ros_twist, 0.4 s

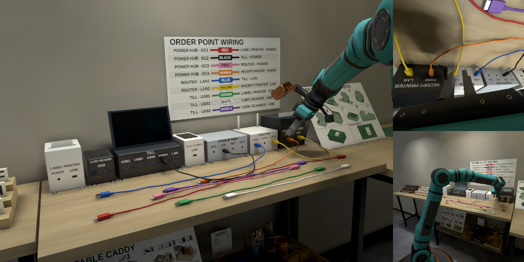R 847 -300 92, 49 30 -82, -54 84 -1, 18. Camera -97 413 330, 93 -32 -19, -34 -94 -5

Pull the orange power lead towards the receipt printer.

twist: {linear: {x: -0.049, y: 0.089, z: -0.002}, angular: {x: 0.01, y: 0.01, z: 0.68}}
gripper: {position: 0.018}
